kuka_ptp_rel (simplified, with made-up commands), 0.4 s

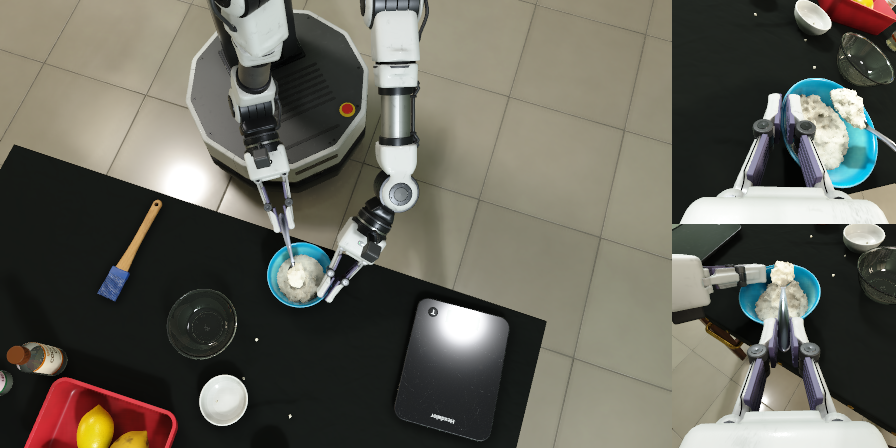R joints 109 -20 116 -154 -69 12, 610 -194 845, 89 -17 -43, -20 -98 -2, 12. L joints 77 -21 23 91 -35 85, 751 -174 812, 41 -81 -41, -76 -56 33, 5. Torso joints 651. Camera 954 -241 1867, -28 12 -95, 44 90 -1

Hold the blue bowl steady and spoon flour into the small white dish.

R: PTP_REL {A1 0.11, A2 1.18, A3 -0.63, A4 -0.32, A5 0.62, A6 -0.77}
R: GRIP(0.0)
L: PTP_REL {A1 -0.03, A2 0.00, A3 -0.06, A4 -0.06, A5 0.01, A6 0.06}
L: GRIP(0.0)
